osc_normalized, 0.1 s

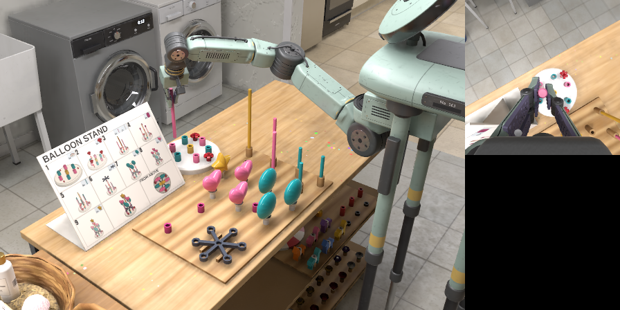R 871 184 238, 35 -21 -91, -50 -86 0, 10. Base. Camera -307 1350 1068, 52 -66 -54, -79 -62 -1

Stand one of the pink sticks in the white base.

[0.011, 0.003, -0.038, 0.000, 0.000, 0.000, 0.99, 0.000, 0.000, 0.000]
